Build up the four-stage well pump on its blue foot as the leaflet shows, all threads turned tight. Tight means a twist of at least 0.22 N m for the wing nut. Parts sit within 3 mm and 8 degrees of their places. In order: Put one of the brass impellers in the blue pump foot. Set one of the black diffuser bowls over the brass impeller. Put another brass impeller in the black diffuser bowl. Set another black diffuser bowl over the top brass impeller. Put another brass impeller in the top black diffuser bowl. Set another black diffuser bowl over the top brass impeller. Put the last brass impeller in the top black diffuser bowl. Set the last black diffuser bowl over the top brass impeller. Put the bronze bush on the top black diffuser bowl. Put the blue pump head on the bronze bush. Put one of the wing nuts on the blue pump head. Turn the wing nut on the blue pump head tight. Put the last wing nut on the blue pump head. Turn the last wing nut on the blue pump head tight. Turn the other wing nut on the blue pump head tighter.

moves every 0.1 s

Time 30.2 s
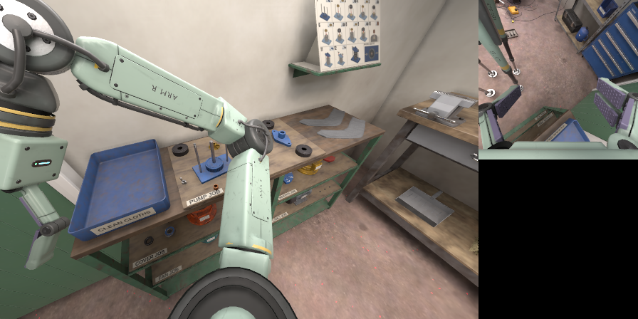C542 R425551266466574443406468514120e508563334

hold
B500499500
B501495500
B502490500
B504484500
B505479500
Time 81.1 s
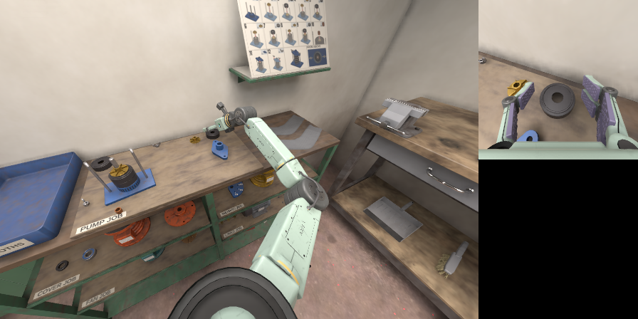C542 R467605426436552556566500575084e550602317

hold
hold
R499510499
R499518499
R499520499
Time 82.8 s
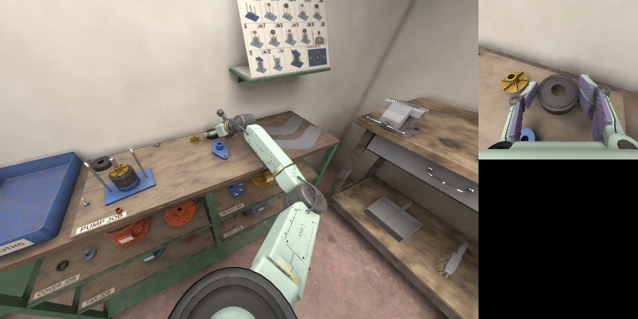C542 R467613426436552556566500575071e550606316

hold
R497493496500501500500
R492481489
R484472479500502499500
R476471470500502500500
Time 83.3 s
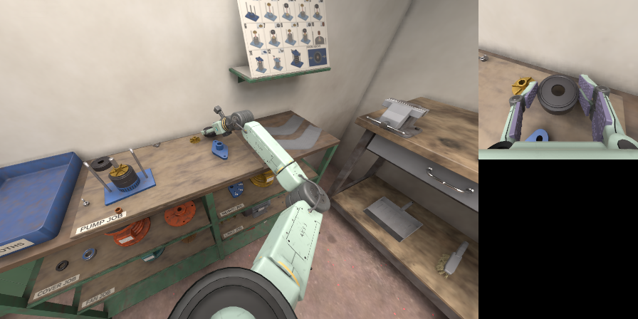C542 R464606421437552558568500574071e551603316

R471473464500502500500
R470474462500502500500e502491501
R470474462500503500500
R469475462500503500500
R470475462500502500500
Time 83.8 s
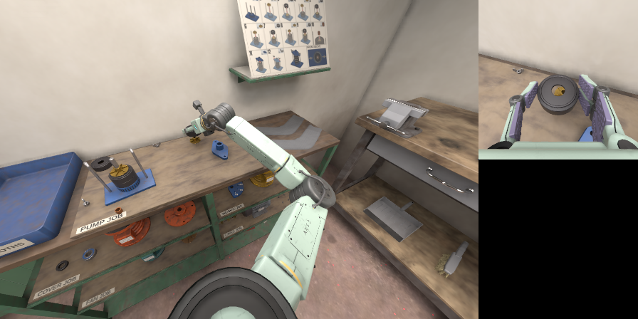C542 R448593402441552561572499570071e552597317

R470474462500502500500
R470474462500502501500
R470474462499503500500
R470474462499503500500
R470474463500503500500
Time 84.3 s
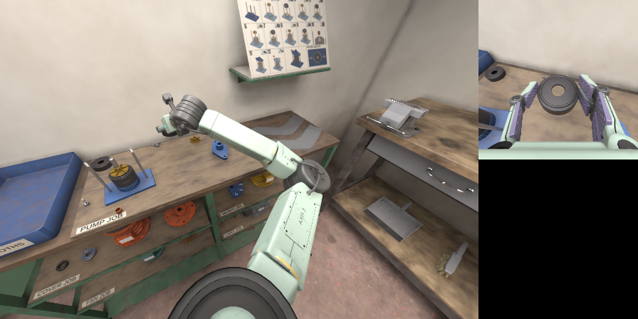C542 R433579382444552564575500566071e546586323

R469475462500502500500
R469475462500502500500
R469477461500503500500
R469478460500503500500
R468481459500503500500
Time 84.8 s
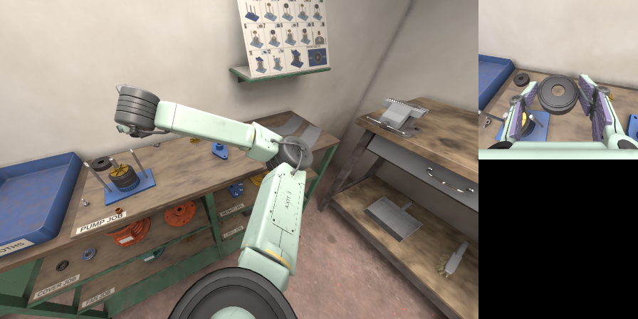C542 R417567362447552567578500562071e532571329

R467485458500504500500
R468495460500504500500
R471508463500504500500
R478520473500504500500
R488525485
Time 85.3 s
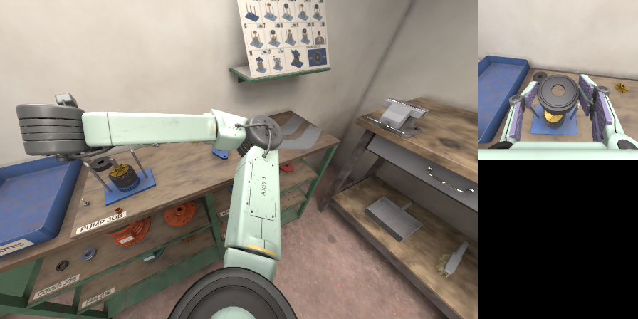C542 R402567343452552571583500556071e512560333

R496521495
R500511499
hold
R500500501500501500500
hold
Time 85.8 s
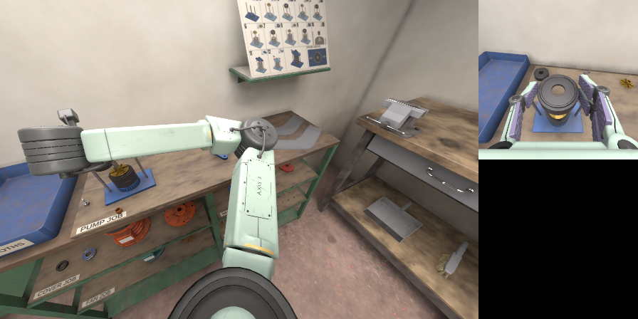C542 R401573342453552571583500555071e510562333

hold
hold
hold
R500511499
R500524499
R500535500
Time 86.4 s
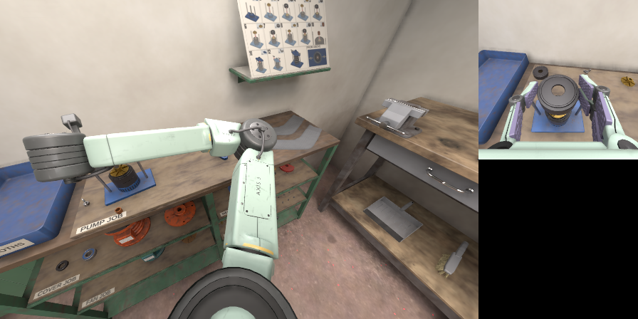C542 R401577342453552571584500555071e510564334

R500539500
R500533500
R500524500
R500516500
R500511499
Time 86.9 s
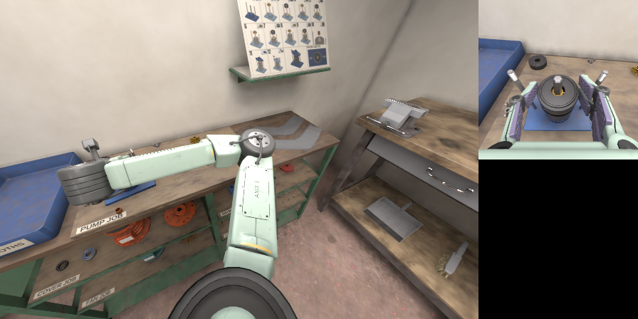C542 R401592342453552571584500555071e511571335

hold
hold
hold
R500501500500500500510
R500501500500500500509
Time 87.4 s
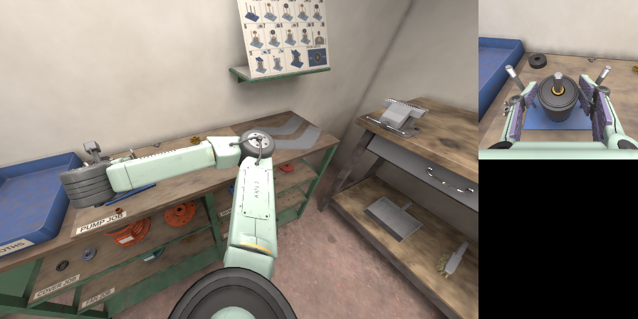C542 R401593342453551572583500555071e511572335

R500500501
R501497499
R507491490
R513486481
R515486478
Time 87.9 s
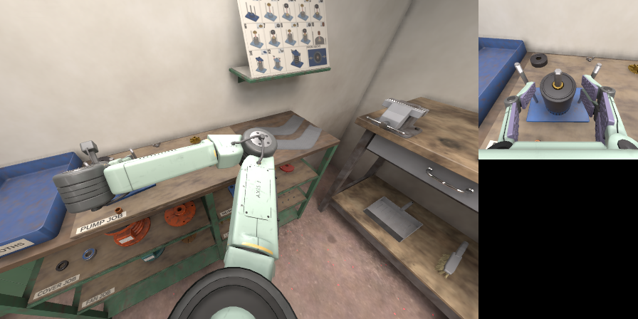C542 R404589336453551572583500555080e512570334

R512488482
R507493490
hold
hold
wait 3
R500500498 B501500500
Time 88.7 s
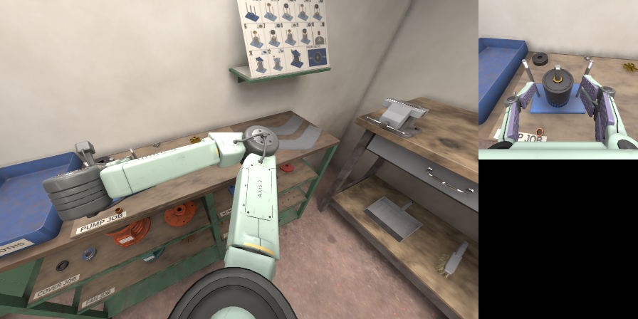C542 R407587333453552572583500555080e513568334

R499500496 B504500500
R499500493 B506499500
R499501491 B509498500
R499500489 B511498500
R499500487 B513498500
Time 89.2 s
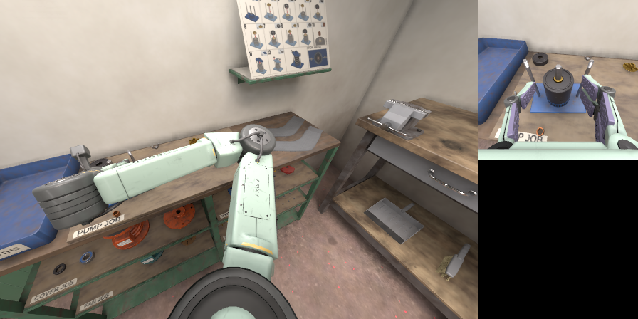C542 R406587330453551572584500555080e510567335

R499501486 B514498500
R499500485 B515497500
R498500484 B516497500
R498500484 B516497500
R498500485 B515498500
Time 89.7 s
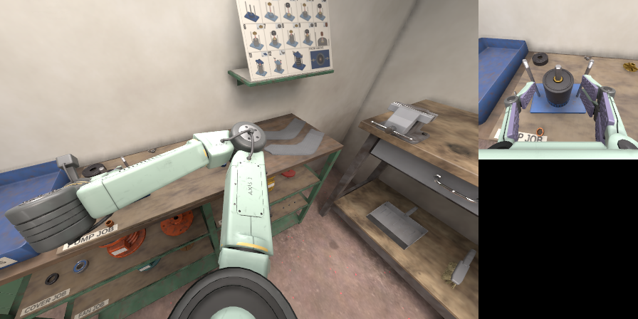C542 R405587321453552571583500555080e503565334

R499500486 B514498500
R499500487 B512498500
R499500489 B510498500
R499500491 B508498500
R500500494 B506499500
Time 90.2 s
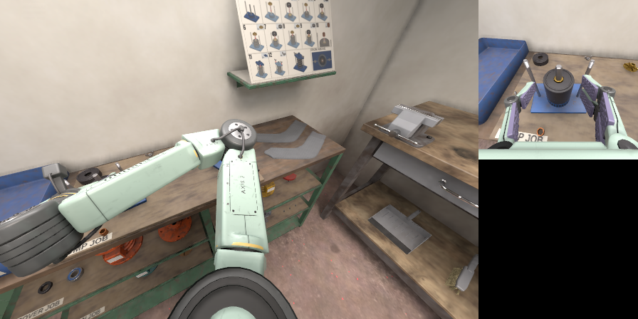C542 R405587315453551572583500555080e498564334

R500500497 B504499500
hold
hold
hold
hold
hold
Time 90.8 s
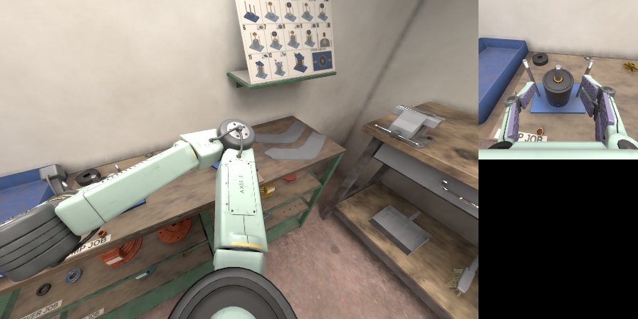C542 R405587314453552572584500555080e497564334

R500483500498498499492e510481496
R501466501495496497500e522462490
R503456505492492494500e532464489
R506459512489489491500
R510470523488488490500
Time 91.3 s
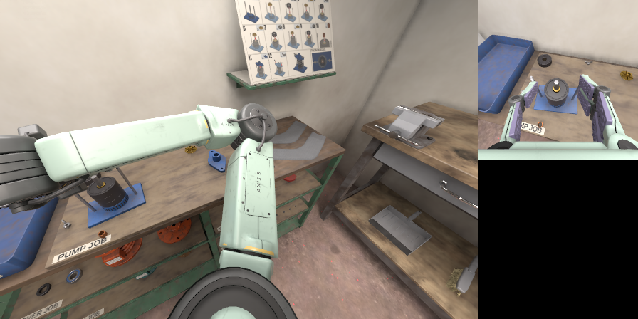C542 R407570317451565558576500565072e508552331

R515484532488488490500
R518496540489487489500
R521504544489487488500
R522511547490488488500e518523501
R523515549491489488500e512520501
